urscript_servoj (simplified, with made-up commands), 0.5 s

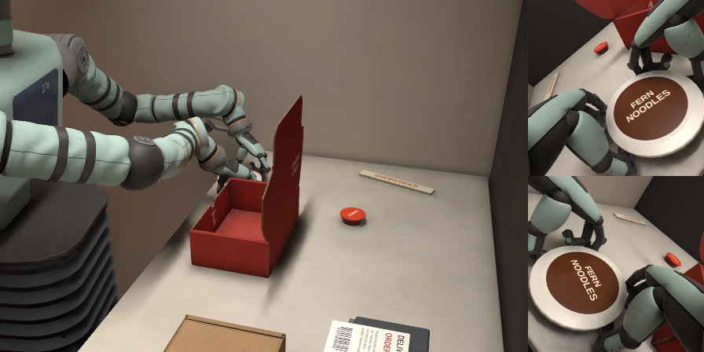R joints 84 -14 -81 57 56 -82 126, 440 267 800, -1 23 -97, 100 3 0, 24, tips 12 14 91, 13 64 92, 5 37 62. L joints 11 50 2 102 94 -79 11, 460 354 800, -9 -20 -97, -91 41 0, 24, tips 12 -14 91, 13 -65 91, 6 -36 63. Torso joints 216. Base. Camera 607 -985 1467, -8 90 -44, 100 8 0
right: servoj([1.4732, -0.2390, -1.4211, 0.9925, 0.9712, -1.4234, 2.1925])
right: rq_move(179)
right: set_thumb([0.012, 0.014, 0.091])
right: set_index([0.013, 0.064, 0.092])
right: set_middle([0.005, 0.037, 0.062])
left: servoj([0.1913, 0.8796, 0.0416, 1.7775, 1.6328, -1.3853, 0.1956])
left: rq_move(179)
left: set_thumb([0.012, -0.014, 0.091])
left: set_index([0.013, -0.065, 0.091])
left: set_middle([0.006, -0.036, 0.063])
set_torso([0.216])
set_base([0.000, 0.000, 0.0000])

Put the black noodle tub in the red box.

right: servoj([1.5165, -0.2397, -1.4484, 0.9889, 1.0172, -1.4112, 2.2088])
right: set_thumb([0.014, 0.014, 0.091])
right: set_index([0.013, 0.064, 0.091])
right: set_middle([0.005, 0.036, 0.063])
left: servoj([0.1911, 0.8890, 0.0404, 1.7979, 1.6338, -1.3893, 0.2202])
left: rq_move(178)
left: set_thumb([0.014, -0.014, 0.090])
left: set_index([0.013, -0.064, 0.091])
left: set_middle([0.005, -0.037, 0.063])
set_base([0.000, 0.000, 0.0003])
